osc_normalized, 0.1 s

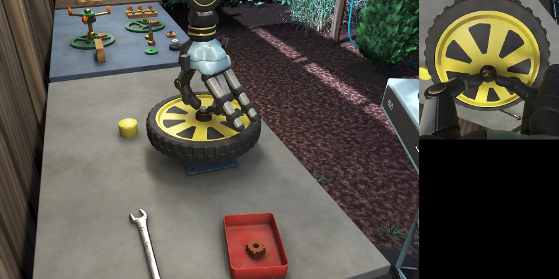R 608 -23 132, -1 1 -100, -84 54 1, 24, tips 0 -25 158, 30 121 160, 0 22 160, -30 125 157. Camera 497 767 563, 10 -83 -54, -99 -12 0

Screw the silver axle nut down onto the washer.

[0.000, 0.000, 0.000, 0.000, 0.000, -0.015, 0.81, 0.000, 0.009, 0.000, 0.000, 0.000, 0.000, 0.000, -0.010, 0.000, 0.000, 0.000, 0.000]
